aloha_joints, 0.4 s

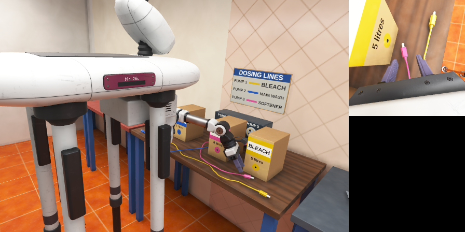R joints -56 89 97 129 101 53 -9, 653 -162 58, 22 -49 -85, -92 -40 0, 49. Torso joints 674. Base. Camera -277 -638 624, 65 70 -30, 74 -67 5
[-0.985, 1.546, 1.699, 2.258, 1.757, 0.930, -0.153, 0.45, 0.674, 0.000, 0.000, 0.000]

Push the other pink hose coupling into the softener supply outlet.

[-0.993, 1.532, 1.708, 2.260, 1.779, 0.911, -0.149, 0.45, 0.674, 0.000, 0.000, 0.000]
